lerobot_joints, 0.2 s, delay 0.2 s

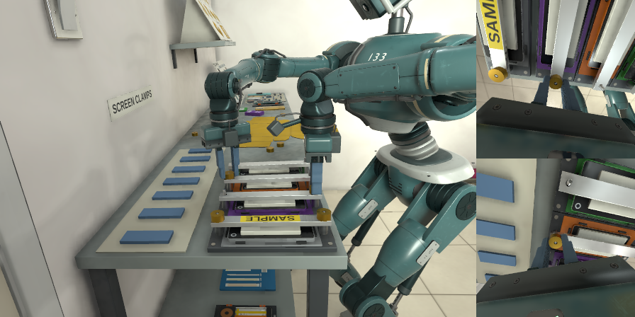R joints 97 -9 -100 50 -77 86 141, 526 85 54, 0 0 -100, -99 -13 0, 23. L joints 112 60 -112 125 -82 81 -140, 365 233 55, 0 -1 -100, -37 -93 1, 23. Torso joints 296. Base. Camera 639 795 343, -18 -92 -34, -97 22 -7
{"right_j1.pos": 96.9, "right_j2.pos": -9.5, "right_j3.pos": -100.3, "right_j4.pos": 49.7, "right_j5.pos": -77.3, "right_j6.pos": 85.8, "right_j7.pos": 140.5, "right_grip.pos": 21, "left_j1.pos": 111.8, "left_j2.pos": 60.4, "left_j3.pos": -111.8, "left_j4.pos": 125.1, "left_j5.pos": -82.3, "left_j6.pos": 81.4, "left_j7.pos": -139.5, "left_grip.pos": 21, "t1.pos": 295.7, "forward.pos": 0.0, "left.pos": 0.0, "turn_left.pos": 0.0}

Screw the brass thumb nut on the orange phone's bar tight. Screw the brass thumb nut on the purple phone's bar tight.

{"right_j1.pos": 97.3, "right_j2.pos": -9.8, "right_j3.pos": -101.4, "right_j4.pos": 49.1, "right_j5.pos": -76.0, "right_j6.pos": 85.6, "right_j7.pos": 165.1, "right_grip.pos": 12, "left_j1.pos": 110.2, "left_j2.pos": 60.9, "left_j3.pos": -109.9, "left_j4.pos": 125.1, "left_j5.pos": -82.7, "left_j6.pos": 82.4, "left_j7.pos": -164.5, "left_grip.pos": 12, "t1.pos": 295.6, "forward.pos": 0.0, "left.pos": 0.0, "turn_left.pos": 0.0}
